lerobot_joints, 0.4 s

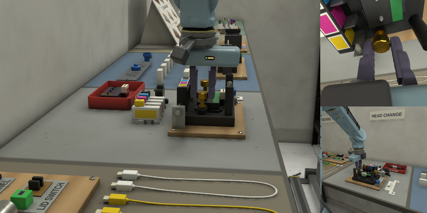R joints -38 15 -30 116 -6 59 80, 457 86 926, 0 0 -100, -100 6 0, 22. Torso joints 399. Base. Camera 406 961 1141, 13 -95 -27, -99 -14 -1
{"j1.pos": -37.9, "j2.pos": 15.4, "j3.pos": -30.5, "j4.pos": 116.2, "j5.pos": -6.0, "j6.pos": 59.4, "j7.pos": 79.7, "grip.pos": 30, "t1.pos": 399.1, "forward.pos": 0.0, "left.pos": 0.0, "turn_left.pos": 0.0}

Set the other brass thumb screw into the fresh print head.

{"j1.pos": -31.3, "j2.pos": 14.5, "j3.pos": -21.2, "j4.pos": 116.2, "j5.pos": -8.9, "j6.pos": 58.9, "j7.pos": 43.3, "grip.pos": 48, "t1.pos": 399.2, "forward.pos": 0.0, "left.pos": -0.1, "turn_left.pos": 0.0}
